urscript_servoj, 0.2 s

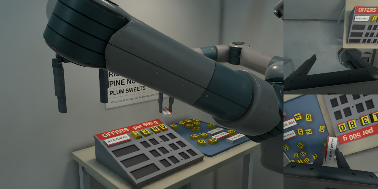R joints 104 33 -102 88 -83 84 -91, 692 -195 157, 10 -2 -100, 57 82 4, 39. L joints 146 60 -125 104 118 -99 38, 500 418 335, 0 0 -100, 0 -100 0, 128. Torso joints 620. Base. Camera -121 850 510, 67 -72 -20, -73 -68 -2
servoj([1.8212, 0.5685, -1.7820, 1.5354, -1.4500, 1.4609, -1.5861]) # right
rq_move(177) # right
servoj([2.5421, 1.0528, -2.1790, 1.8237, 2.0577, -1.7256, 0.6671]) # left
rq_move(0) # left
set_torso([0.620])
set_base([0.000, 0.000, 0.0000])

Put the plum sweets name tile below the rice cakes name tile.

servoj([1.8406, 0.4566, -1.7752, 1.6259, -1.4718, 1.4372, -1.1491]) # right
rq_move(189) # right
set_base([0.000, 0.000, -0.0001])
